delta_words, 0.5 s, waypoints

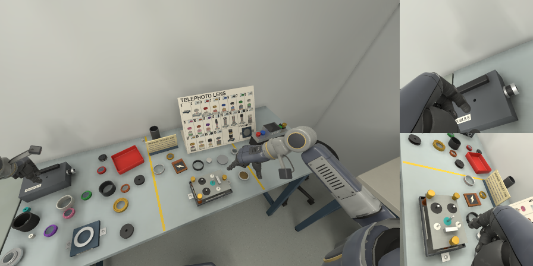R 164 531 322, 0 100 0, -95 0 32, 70, tips 15 -13 123, 15 102 125, 6 43 74, -10 40 66, -21 39 60. L -628 563 321, 1 100 -1, 66 -2 -75, 15, tips 15 -26 124, 15 -68 125, 7 -44 75, -10 -40 66, -22 -39 60. Base. Camera 703, 0 71 71, 100 0 0

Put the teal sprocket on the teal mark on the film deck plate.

R right 0 tipaway 0 open 1t500501501i500503499m500499500r500500501l500500500 L left 87 up 11 near 78 ccw 9 tipleft 1 close 1t500501500i499500500m500501500r500500500l500500500 B500500500
